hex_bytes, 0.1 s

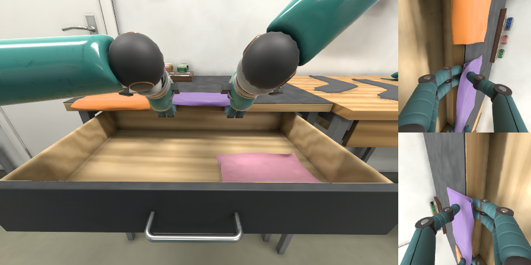R 91 138 440, -2 50 86, 1 86 -50, 17, tips 0 -17 146, 12 17 146, -12 16 146. L -85 138 439, 0 50 87, -1 -87 50, 7, tips 0 12 144, 12 -12 146, -12 -12 146. Base. Head 0 29. Camera 945, 0 48 88, 100 0 0

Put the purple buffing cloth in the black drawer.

80B8037F7800800800EEF8008138058007EC8028008008008007F87F2800800800FFF8007CC7D88008267E88008257E8800800800800800
